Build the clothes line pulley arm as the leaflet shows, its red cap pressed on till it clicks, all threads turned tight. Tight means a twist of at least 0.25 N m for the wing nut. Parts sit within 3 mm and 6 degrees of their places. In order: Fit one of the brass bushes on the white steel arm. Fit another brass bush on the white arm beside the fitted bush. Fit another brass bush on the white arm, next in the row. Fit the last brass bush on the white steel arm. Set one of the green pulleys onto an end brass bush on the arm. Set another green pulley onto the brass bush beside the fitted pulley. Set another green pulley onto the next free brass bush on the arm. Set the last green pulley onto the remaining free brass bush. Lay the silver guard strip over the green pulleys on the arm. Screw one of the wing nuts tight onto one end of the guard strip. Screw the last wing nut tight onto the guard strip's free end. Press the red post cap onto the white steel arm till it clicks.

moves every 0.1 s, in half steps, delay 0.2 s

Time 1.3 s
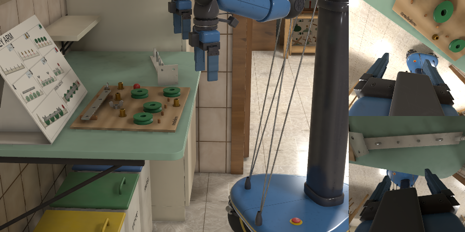C521 R506616749500600500472500596094e572581787 L520616626500600500472500596094e585574670

hold
R514500508
R532502522
R555504535500502500500
R574506547
R580506552500502500500
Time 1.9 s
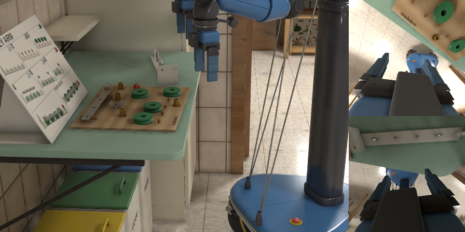C521 R512616753500600500473500596094e579582791 L520616626500600500472500596094e585574670

R582506553500504500500
R583506551
R581506550500502500500
R571504544
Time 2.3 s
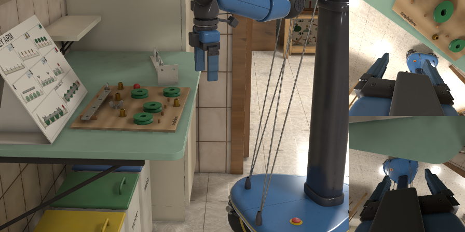C521 R531618765500600500475500597094e598581801 L520616626500600500472500596094e585574670

R555504535501502498500
R534504522
hold
R500500500
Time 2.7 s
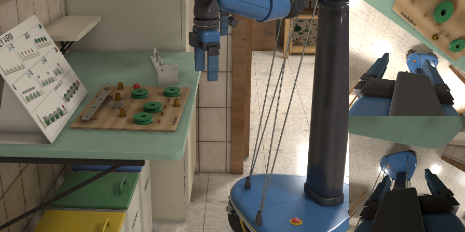C521 R543619772500600500476500597094e612578808 L520616626500600500472500596094e585574670

hold
hold
B502500496
B508501486
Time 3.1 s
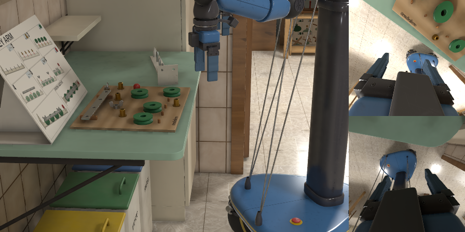C521 R543619772500600500476500597094e612578808 L520616626500600500472500596094e585574670

B516502473
B523502461
B529502451
B533502445
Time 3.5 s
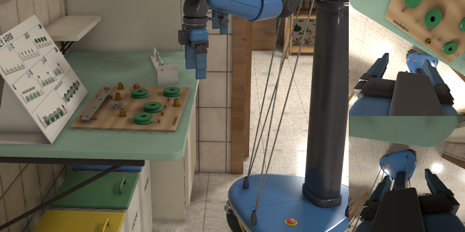C521 R540619776500600500483500599094e611578807 L506616632499600500480500598094e573574671

R498500501 B534502442
B533502442
B531502445
B526501453
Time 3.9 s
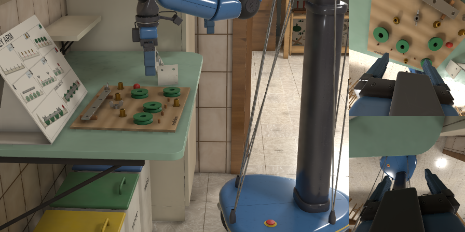C521 R531619785500600500501500600094e607578803 L472616649500600500497500600094e546574676

B520501463
B514501474
B507501487
hold
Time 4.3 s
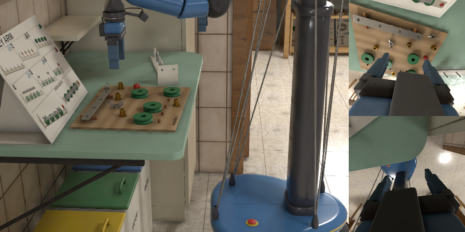C521 R527619793500600500513500599094e605578801 L451616665500600500509500600094e528574682

L506496498
hold
hold
hold
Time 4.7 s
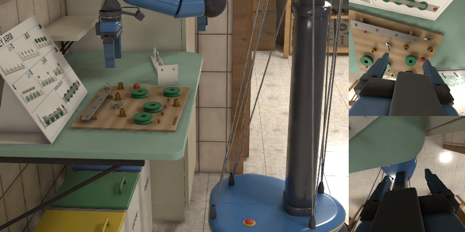C521 R528619793500600500514500599094e605578801 L452616665500600500510500600094e528574682

L498510522500496500500
L502520546500492500469
L504532576500484500500
L505544596500476500460
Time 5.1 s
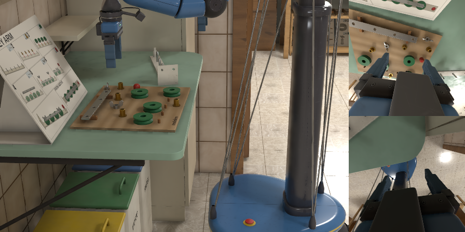C521 R527619793500600500514500599094e605578801 L451618670500600500507500600094e529575684

L505560594500474500460
L504572578500476500460
L502566546500484500472
L500550516
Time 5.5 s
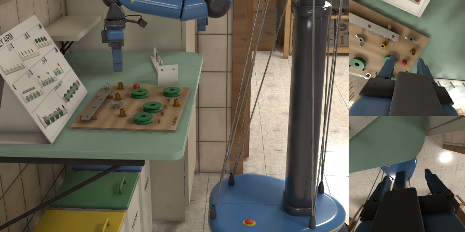C521 R527619793500600500514500599094e605578801 L453631690500600499488501599046e532576691

L500528502
L500508500502500502500
hold
hold
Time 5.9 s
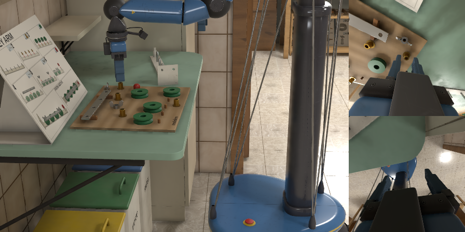C521 R527619793500600500514500599094e605578801 L452638692500600500485500599032e532576691

hold
hold
hold
L500514498
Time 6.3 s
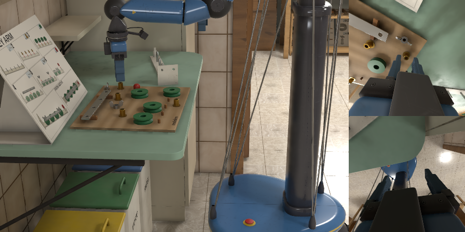C521 R527619793500600500514500599094e605578801 L452638692500600500485500599032e532576691

L500528498
L500530498
L500528500
L500516500
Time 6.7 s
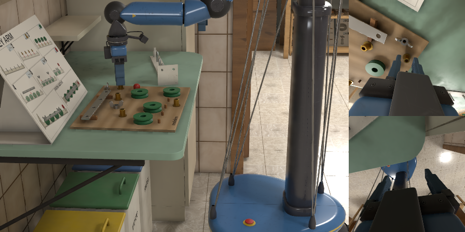C521 R527619793500600500514500599094e605578801 L452643692500600500485500599032e532576691

L500504500
hold
L502500500500500500478
hold
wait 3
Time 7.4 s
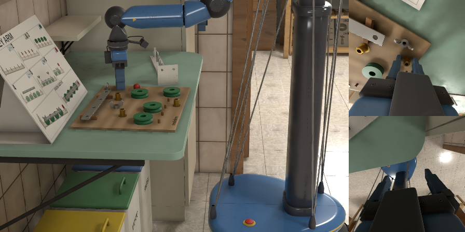C521 R527619793500600500514500599094e605578801 L453645692500600500485500599032e532576691

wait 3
L500498500500500500494
hold
hold
L500500500
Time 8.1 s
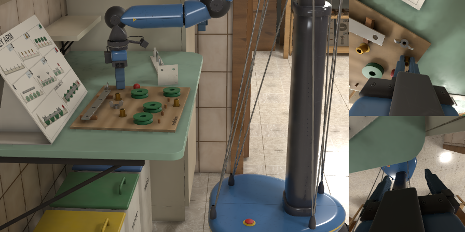C521 R527619793500600500514500599094e605578801 L453645692500600500485500599015e532576691

hold
L500486500
L500464500
L506438506
L520412514
L546420534
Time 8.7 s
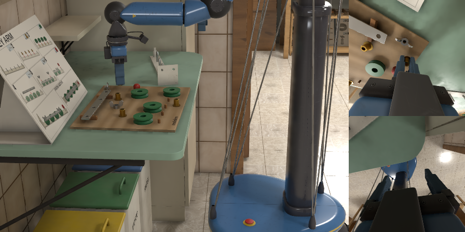C521 R527619793500600500514500599094e605578801 L453635693499600500485500599015e533576691

L576456558
L596484575
L604496581
L602506579
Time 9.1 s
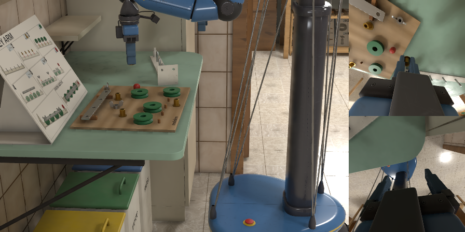C521 R527619793500600500514500599094e605578801 L470626706499600500485500599015e546580693

L596514573
L576524556
L544534532
L518532514
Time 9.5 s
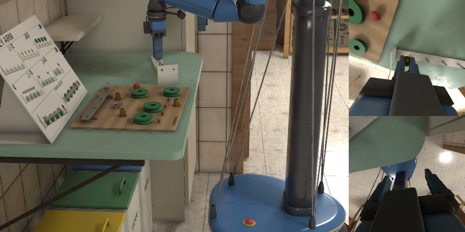C521 R527619793500600500514500599094e605578801 L488628719499600500485500599015e562582692

L504518506
hold
hold
L502498500
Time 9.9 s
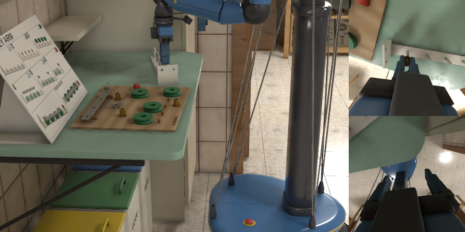C521 R527619793500600500514500599094e605578801 L490633721500600500485500599015e564582691

hold
hold
hold
L500502502
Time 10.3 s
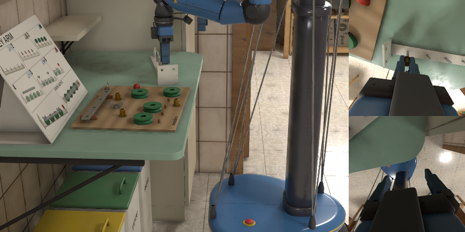C521 R527619793500600500514500599094e605578801 L490633721500600500485500599015e564582691

L500504504
L500506504
L500510502
L500514500
L500518500
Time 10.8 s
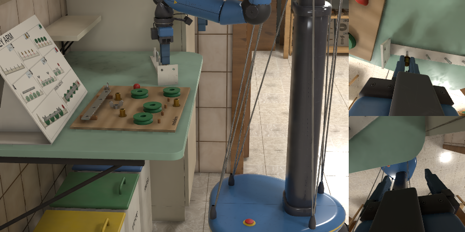C521 R527619793500600500514500599094e605578801 L490634722500600500485500599015e564582691

L500520500
L502520500
L502520500
L502520500
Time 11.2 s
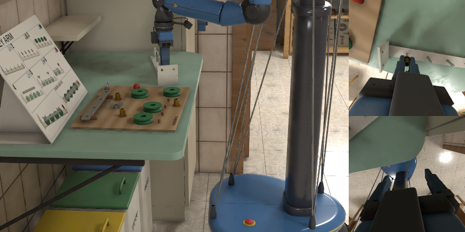C521 R527619793500600500514500599094e605578801 L490638722500600500485500599015e564582691

L502520500
L502520500
L502518500
L502516500
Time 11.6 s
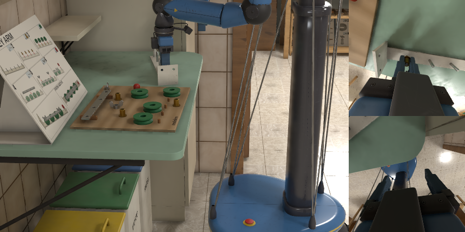C521 R527619793500600500514500599094e605578801 L490643722500600500485500599015e564582691

L502510500
hold
hold
hold
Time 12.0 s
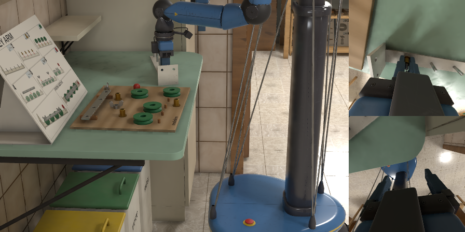C521 R527619793500600500514500599094e605578801 L490646722500600500485500599015e564582691

L500500500500500500513
hold
hold
hold
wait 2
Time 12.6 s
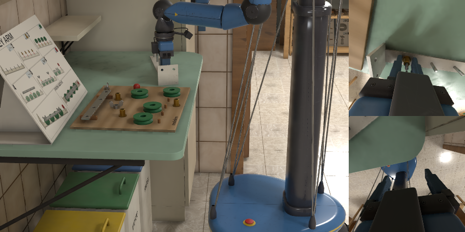C521 R527619793500600500514500599094e605578801 L490646722500600500485500599028e564582691

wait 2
L502478500
L500452498
L492428488500502500500
L482416472500506498500
L462438444500512498500
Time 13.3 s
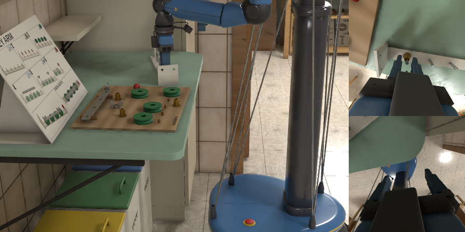C521 R527619793500600500514500599094e605578801 L489636720500600500486500599028e564582691

L442470414500520500503
L435492400498524500500
L431498398498526500500
L431500396500530500500
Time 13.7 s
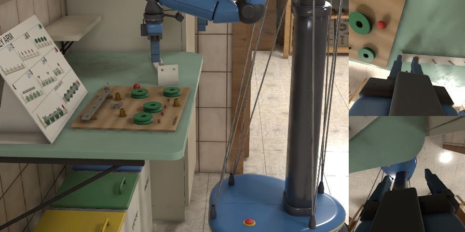C521 R527619793500600500514500599094e605578801 L478627704500600500499500600028e556582692

L433500396500530500504
L433500398498528500500
L433504400498526502500
L441522408498522502500
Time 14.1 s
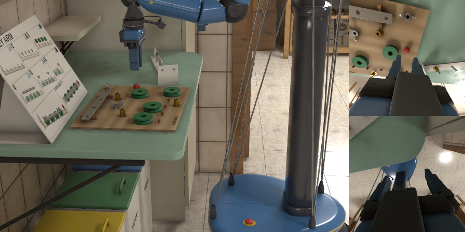C521 R527619793500600500514500599094e605578801 L463627681501600501521499598032e542579688

L452540424498518500500
L470546456498510500500
L488542484
L498526498
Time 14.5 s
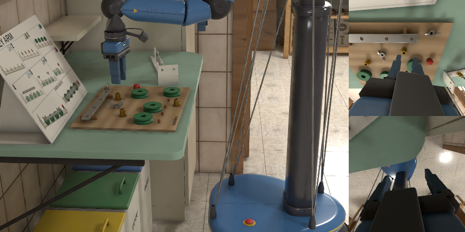C521 R527619793500600500514500599094e605578801 L453635665501600500534499594032e530575683

L500508500
hold
hold
hold
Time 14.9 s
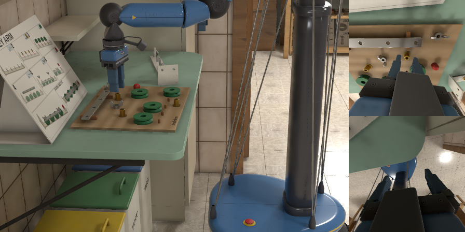C521 R527619793500600500514500599094e605578801 L453638665501600500534500594032e530575683

L500514500
L500530502
L500534502
L500528500
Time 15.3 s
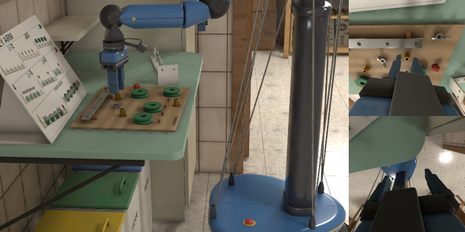C521 R527619793500600500514500599094e605578801 L453641665501600500534500594032e530575683

L500516500
hold
hold
L502500500500502502478
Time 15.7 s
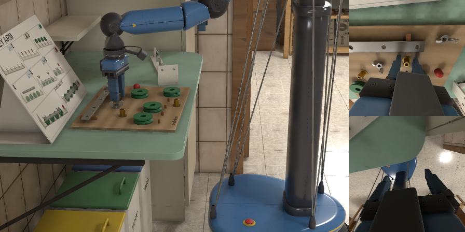C521 R527619793500600500514500599094e605578801 L452645665500600500534500594032e529575682

hold
L500500500500500500500
hold
hold
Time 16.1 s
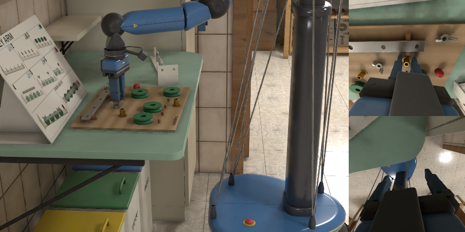C521 R527619793500600500514500599094e605578801 L453645665500600500534500594015e530575683

hold
L500498500500500500494
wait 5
L502500500
hold
hold
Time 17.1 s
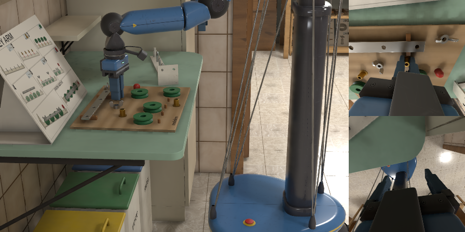C521 R527619793500600500514500599094e605578801 L453645665500600500534500594015e530575683

L500498500
hold
L500494500
L500472500
L502446504
L512422522
